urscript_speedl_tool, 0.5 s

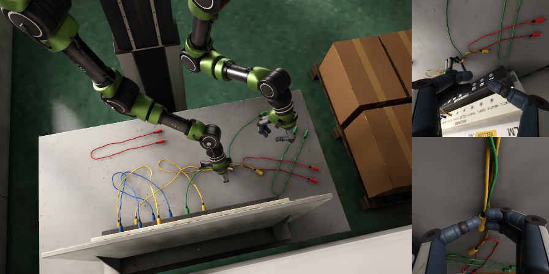R 82 1291 379, 22 97 5, -19 0 98, 5, tips 0 -8 127, 12 15 129, -12 13 132. L 235 1052 427, -15 96 -22, 83 0 -56, 24, tips 0 21 130, 12 -20 130, -12 -20 131. Base. Camera 2153, 0 93 38, 100 0 0

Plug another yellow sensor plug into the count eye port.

speedl(in_tool([-0.007, 0.000, -0.032, 0.00, 0.00, 0.00]), a=5) # right
rq_move(255) # right
set_thumb([0.000, 0.019, -0.015]) # right
set_index([0.000, -0.016, -0.008]) # right
set_middle([0.000, -0.016, -0.010]) # right
speedl(in_tool([0.000, 0.000, 0.000, 0.00, 0.00, 0.00]), a=5) # left
rq_move(206) # left
set_thumb([0.000, 0.000, 0.000]) # left
set_index([0.000, 0.000, 0.000]) # left
set_middle([0.000, 0.000, 0.000]) # left
set_base([0.000, 0.000, 0.000])
